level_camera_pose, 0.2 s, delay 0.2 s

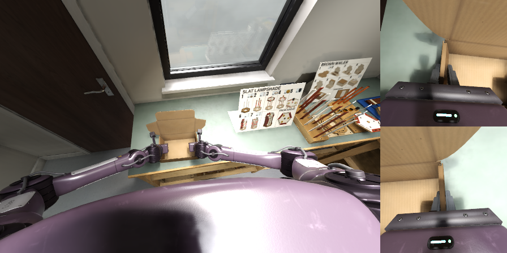R 43 763 339, -7 84 53, 99 1 11, 9. L -182 740 313, -5 84 54, 99 -2 12, 18. Base. Head -8 58. Camera 789, 0 85 53, 100 0 0
R511691335493584553599501511009 L455685328495584554599498512018 B500500500 E500500

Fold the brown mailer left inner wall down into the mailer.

R511691334493584554599500513000 L456686328493584554599500513042
